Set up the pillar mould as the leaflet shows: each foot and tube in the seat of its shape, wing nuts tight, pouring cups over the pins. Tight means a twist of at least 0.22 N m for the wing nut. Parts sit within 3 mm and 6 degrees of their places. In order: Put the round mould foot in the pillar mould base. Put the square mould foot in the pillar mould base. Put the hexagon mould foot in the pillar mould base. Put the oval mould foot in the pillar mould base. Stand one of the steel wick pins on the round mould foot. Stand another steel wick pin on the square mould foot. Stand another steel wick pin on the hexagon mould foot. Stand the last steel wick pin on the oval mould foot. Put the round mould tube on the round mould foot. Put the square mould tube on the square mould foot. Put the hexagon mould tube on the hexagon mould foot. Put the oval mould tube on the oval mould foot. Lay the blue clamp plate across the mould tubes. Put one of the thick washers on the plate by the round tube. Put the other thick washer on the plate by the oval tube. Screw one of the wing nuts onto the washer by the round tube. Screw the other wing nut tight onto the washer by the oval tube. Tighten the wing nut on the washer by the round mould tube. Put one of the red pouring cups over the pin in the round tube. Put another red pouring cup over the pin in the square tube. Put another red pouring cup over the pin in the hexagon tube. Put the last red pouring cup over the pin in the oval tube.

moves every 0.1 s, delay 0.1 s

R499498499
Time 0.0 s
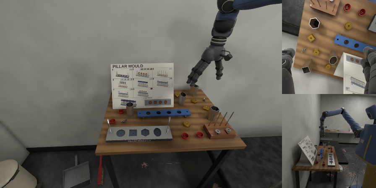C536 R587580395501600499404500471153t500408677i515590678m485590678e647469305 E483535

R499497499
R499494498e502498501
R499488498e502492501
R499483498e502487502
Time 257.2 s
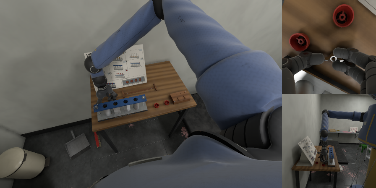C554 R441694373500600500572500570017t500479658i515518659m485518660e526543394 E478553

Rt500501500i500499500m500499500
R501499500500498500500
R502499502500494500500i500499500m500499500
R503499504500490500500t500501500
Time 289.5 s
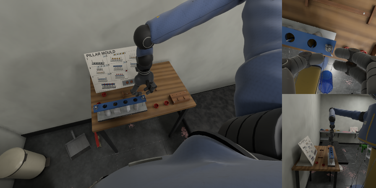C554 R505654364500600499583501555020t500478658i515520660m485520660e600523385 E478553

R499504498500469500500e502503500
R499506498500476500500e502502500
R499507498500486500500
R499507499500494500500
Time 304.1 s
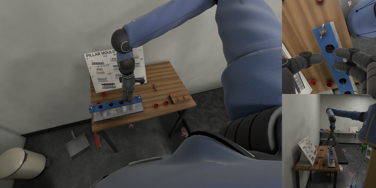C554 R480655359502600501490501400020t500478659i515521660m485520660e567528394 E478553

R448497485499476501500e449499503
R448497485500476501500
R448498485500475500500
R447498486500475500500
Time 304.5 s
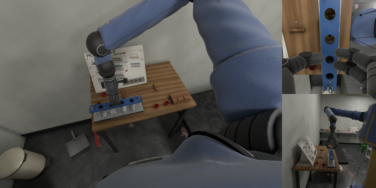C554 R457654353501600500527500404020t500478659i515521660m485520660e542527394 E478553

R447498486500476501500e451498494
R449497485500477501500e453496492
R452498486500478501500e456499491
R462503489500482501500e465503492
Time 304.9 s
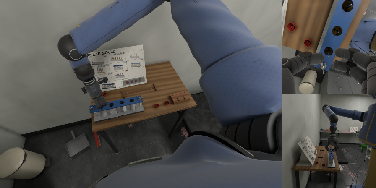C554 R435654348501600500559499419020t500478659i515521660m485520660e520526391 E478553

R473508492500488501500
R486510496500494501500
R495509498
R499505499
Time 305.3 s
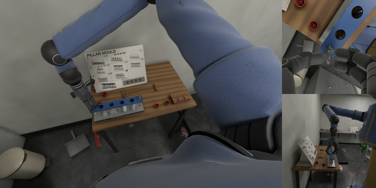C554 R425658346501600500571499430020t500478659i515521660m485520660e513529389 E478553

hold
hold
hold
hold
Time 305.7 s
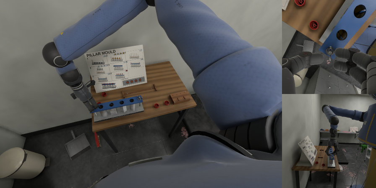C554 R425659346500600500571500430020t500478659i515521660m485520660e513529389 E478553

R500502498500498500500
R500506498500497500500
R500509498
R500510498501499500500
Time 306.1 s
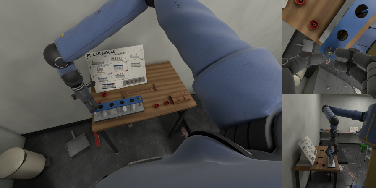C554 R425661346500600500573500432020t500478659i515521660m485520660e512531389 E478553

R500510499
R500509499
R500506499
R500503498
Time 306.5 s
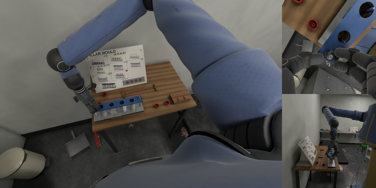C554 R425665346500600500573500432020t500478659i515521660m485520660e512534390 E478553

R499501498
hold
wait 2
R500499499t500507500i500496501m500495500
hold
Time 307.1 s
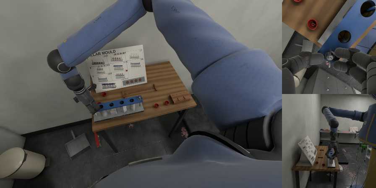C554 R425666346500600500573500432020t500478659i515521660m485520660e511534390 E478553

Ri500495500m500495500
Rt500504500i500495500m500495500
Rt500503500i500495500m500495500
Rt500498500i500495500m500495500
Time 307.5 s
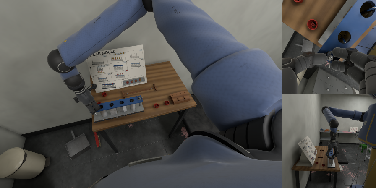C554 R425666346500600500573500432007t500485659i515515660m485514660e512534390 E478553

Rt500497499i500495500m500499500
Rt500503497i500498498m500497498
Rt500511494i500493495m500493495
Rt500517491i500489493m500488493
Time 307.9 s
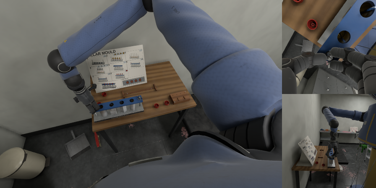C554 R425666346500600500573500432004t500485658i515512660m485512660e511534390 E478553

Rt500517490i500487492m500486492
Ri500486492
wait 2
R500499498499510500500
R500499499499520500500
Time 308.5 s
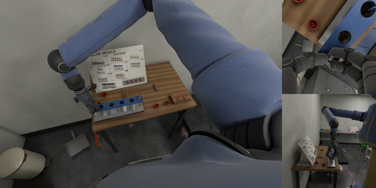C554 R425666346500600501573501432003t500487658i515512660m485512660e512534390 E478553

R500499499499529499500e503508502
R500499499499536499500
R500499498500539499500
R500499498500540500500
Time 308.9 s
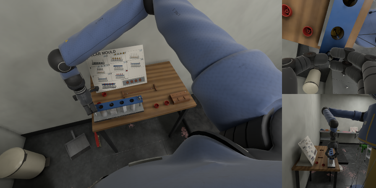C554 R426666346500600500533500406003t500487658i515511660m485512660e513539391 E478553

R500499498499540500500e499496499
R500499498499539500500e497489498
R500499498499539500500
R500499498499540500500e506511503
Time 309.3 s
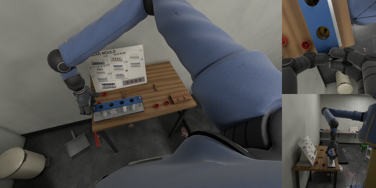C554 R426666346500600501482501402003t500486658i515511660m485512660e512537390 E478553

R500499498499539500500e504503502
R500499498499539500500e499492499
R500499498499535500500i500488493m500484491
R500499498499531500500e505505502
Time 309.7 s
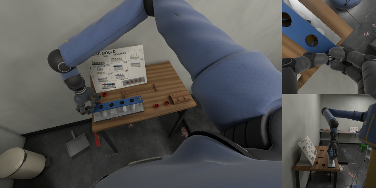C554 R426666346501600501426501433003t500486658i515511660m485512660e513537390 E478553

R500499498499529500500
R499499498499528500500
R499499498499527501500e506511502
R499499498499527501500e504497501
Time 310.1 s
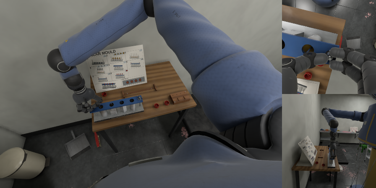C554 R426666345501600500405501470003t500486658i515511660m485512660e514540391 E478553

R499499498500525501500e498488498
R499499498500523500500
R499499498499521501500e506504502
R499499498499521501500
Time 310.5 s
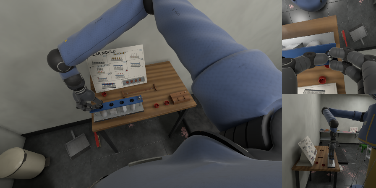C554 R426665346501600499400501506003t500486658i515510660m485512660e513537391 E478553

R499499498500521501500
R499499498500520501500
R499499498500515501500
R499499498500510501500
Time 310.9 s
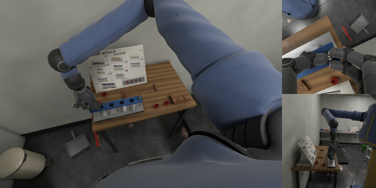C554 R426666345501600499405501532003t500486658i515510660m485512660e514540391 E478553

hold
hold
R499499498500510500500
R499499498500520501500e504507501
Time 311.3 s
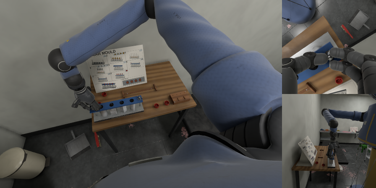C554 R426666345501600499409501541003t500486658i515510660m485513660e514541391 E478553

R498499498500522501500
R499499498500520501500
R499499498500515501500t500517488i500489493m500484490
R499499498500509501500
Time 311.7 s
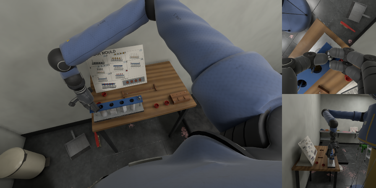C554 R426666345501600498425501567003t500486658i515510660m485513660e515543391 E478553

hold
R499499498500502501500
Ri500490494
hold
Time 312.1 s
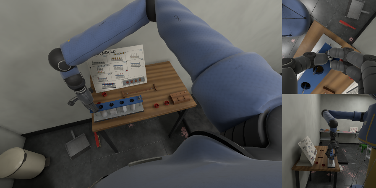C554 R426666345500600498429502570003t500486658i515509660m485514660e516544392 E478553

R499499498501500501500t500513492i500493496m500486493
R499498498501494501500t500505498i500497499m500495498
R499498499500488501500t500499500i500501500m500501500e500495499
R499498499500486500500t500498500i500502500m500502500
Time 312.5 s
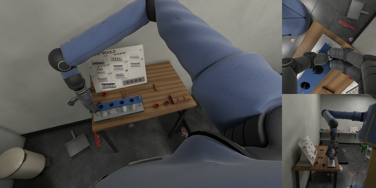C554 R426666345500600499425501566003t500486659i515510660m485514661e515543391 E478553

R499497498500487500500t500496499i500503499m500504500
R500498498500492501500t500496499i500504499m500505500
R500497499501497501500t500493500i500509499m500505500
R500493499
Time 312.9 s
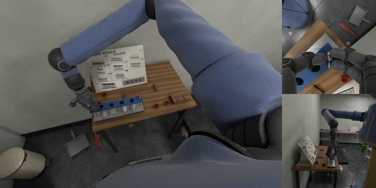C554 R426665345500600498415501553012t500482658i515514660m485518661e516541391 E478553

R499488499500499500500t500497500
R499481498500496500500t500499500i500502500e502480499
R500475498500490500500m500500499e498462495
R500477498500479499500e497460494
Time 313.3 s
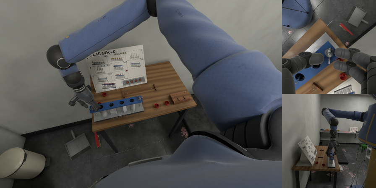C554 R426659345499600499413500549021t500478658i515521660m485520661e515531390 E478553

R499483499500469500500
R499489499501464500500
R500493500501463500500e498487497
R499496499500462500500e498487497
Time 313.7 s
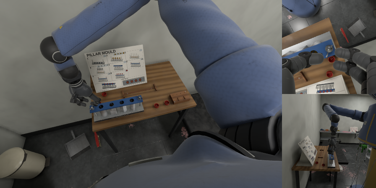C554 R426653345500600499400500505021t500478658i515521660m485520660e514522389 E478553

R499497499500461500500e497487496
R499498499501462500500
R499498499501462500500
R499499498501462500500e501502501
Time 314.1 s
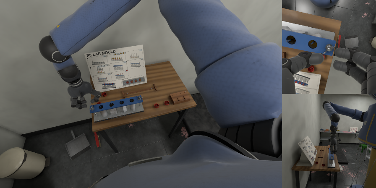C554 R426652345500600499411499455021t500478658i515521660m485520660e513517387 E478553

R499499499501461500500
R499500499500462500500
R499500499500462500500e496491496
R499501499501462500500
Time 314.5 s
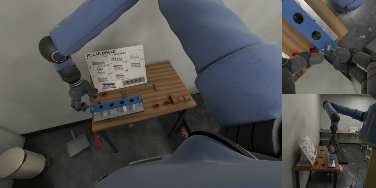C554 R426652345499600499450499414021t500478658i515521660m485520660e512516387 E478553

R498500498501462500500
R499501498501462500500e494491495
R499501499501462500500
R500501499501461500500
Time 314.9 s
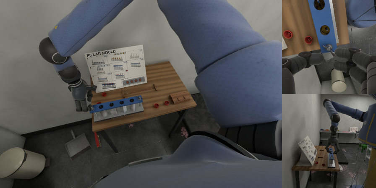C554 R425653345499600500512500401021t500478658i515521660m485520660e509510384 E478553

R499502499501462500500e494491495
R499503499501463499500
R499503499501465499500
R499504499500469500500e496496497
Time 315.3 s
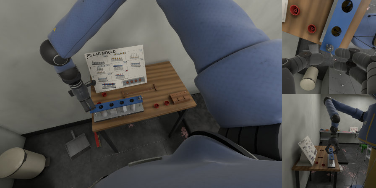C554 R425655345500600501564501423021t500478658i515521660m485520660e506506381 E478553

R500506499500475500500e495499497
R500507499500485500500e496502499
R499507499500494500500
R499504499
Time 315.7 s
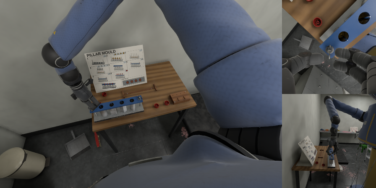C554 R425658346500600500584500446021t500478658i515521660m485520660e504505380 E478553

hold
hold
R500503498
R500507498
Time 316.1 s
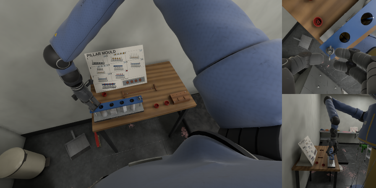C554 R425659346500600500584500446021t500478658i515521660m485520660e504506381 E478553

R500509498
R500510498
R500510499
R499508499
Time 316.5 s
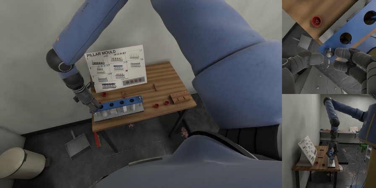C554 R425663345500600500584500446021t500478658i515521660m485520660e503509381 E478553

R499506499
R500504498
hold
R499499499
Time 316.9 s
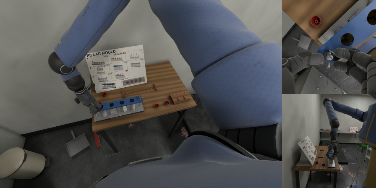C554 R425666345500600500584500446021t500478658i515521660m485520660e502512382 E478553

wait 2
Rt500504500i500496500m500496500
Rt500505500m500495500
Ri500496500
Rt500504500i500496500m500495500
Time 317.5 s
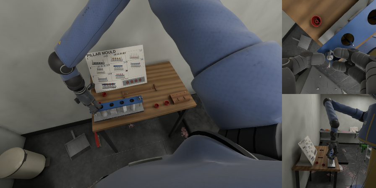C554 R425666345500600500584500446013t500482658i515517660m485516660e502512382 E478553

Ri500496500m500495500
Rt500503500i500496500m500495500
Rt500503500i500496500m500495500
Rt500504500i500496500m500501500
Rt500499500i500499501
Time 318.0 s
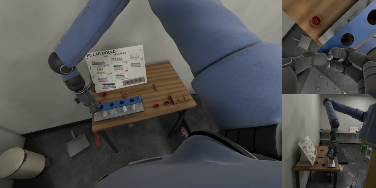C554 R425666346500600500584500446005t500485659i515513660m485513661e502512382 E478553

Rt500505497i500496498m500494497
Rt500511492i500491494m500488493
Rt500516489i500487491m500484491
Ri500487492
Rt500516490i500487493m500485492
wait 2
R500499499500510500500
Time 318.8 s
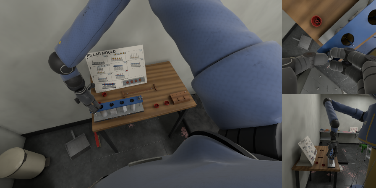C554 R425666346499600501585501447003t500486658i515511659m485511660e502512382 E478553

R500499499500520500500
R500499499500523499500e502508503
R500500499500522499500
R500500499500521499500i500491494m500482490
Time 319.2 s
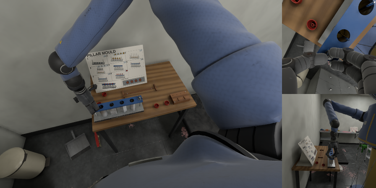C554 R425666346499600501565501424003t500486659i515508659m485515661e504514383 E478553

R500500499500521499500
R499500499500517499500i500493496m500479489
R499499499500498500500
Rt500517488i500496497m500476487
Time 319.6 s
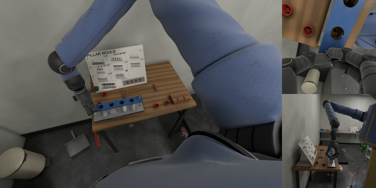C554 R425665346499600501550501413004t500486659i515506657m485517662e505517384 E478553

hold
hold
hold
R499499499500492499500t500515490i500496498m500481490
R499498499500483499500t500506496i500498499m500491496
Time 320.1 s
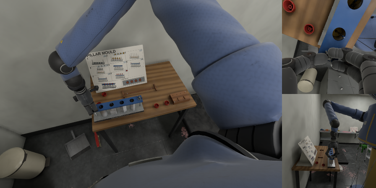C554 R426665346499600501557502418003t500486659i515507658m485516662e504516384 E478553

R499498498500480499500t500499500i500500499m500501500e495493496
R499498498500480499500t500498500i500501500m500503501
R499497498500487500500t500496500i500502499m500505500
R499496498t500495500i500503499m500506500
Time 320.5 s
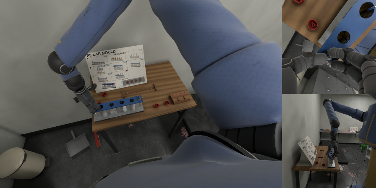C554 R426665346500600501578501437006t500485659i515509658m485516662e503512382 E478553

R499493499t500493500i500510500m500506499
R500489499t500495500i500511502m500503499
R501479499500499500500t500498500i500508502m500500499
R505471499500496499500e511478497
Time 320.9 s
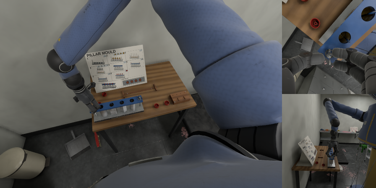C554 R426661345499600501579502439020t500478659i515519659m485522661e505509382 E478553

R519472503500486499500e521473498
R535479507500475499500e533474501
R547489510500467499500e541480505
R552497512500463499500e543486506
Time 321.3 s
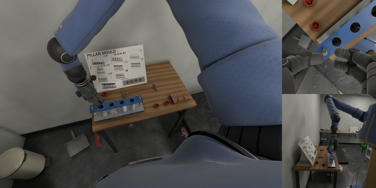C554 R437651348499600501592501462020t500478659i515520659m485521661e518497382 E478553

R553501512500462499500e543489505
R552501512500462499500i500500501e544490504
R552501511500462498500e545491503
R552501511500461498500e546492502
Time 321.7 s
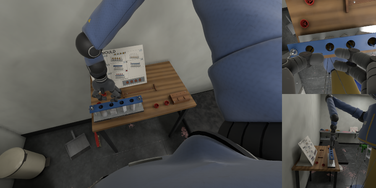C554 R457652353499600501599501511020t500478659i515520660m485521661e532493383 E478553

R553501511500461499500e548494500
R553500511500462499500e550494499
R552501511500463499500e550497498
R548502511500464499500e549501498
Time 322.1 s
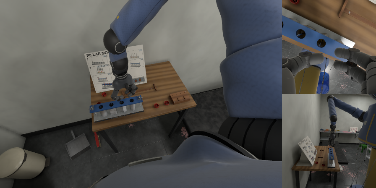C554 R483653358500600500573500569020t500478659i515520660m485521661e558489383 E478553

R540506508500470499500e548517502
R528509506500479499500e546532507
R515511503500489499500e532535509
R504510500501496499500e514525508
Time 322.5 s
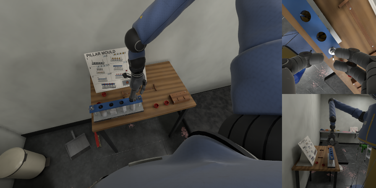C554 R498656362500600499541501591020t500478659i515520660m485521661e577499384 E478553

Re504515505
R498500498
hold
hold
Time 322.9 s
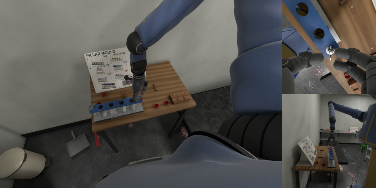C554 R498658362500600500539500592020t500478659i515520660m485521661e577502385 E478553

R500503500500498500500
R500507501500497500500e508516504
R499509501500497500500e511522505
R500510500e510523505
